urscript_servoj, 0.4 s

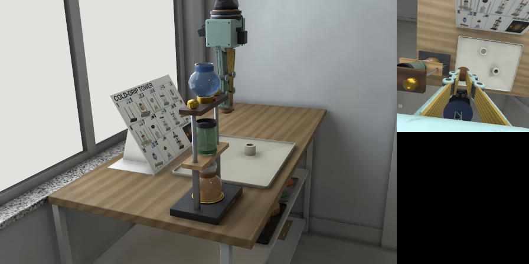R joints -3 49 88 0 43 3, 907 42 262, 1 0 -100, -1 -100 0, 20. Torso joints 235. Camera 481 1164 546, 40 -86 -31, -91 -41 -3
servoj([-0.0481, 0.8466, 1.5323, -0.0017, 0.7504, 0.0567])
rq_move(226)
set_torso([0.235])

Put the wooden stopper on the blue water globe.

servoj([-0.0755, 0.7563, 1.4712, -0.0011, 0.9153, 0.0832])
rq_move(237)
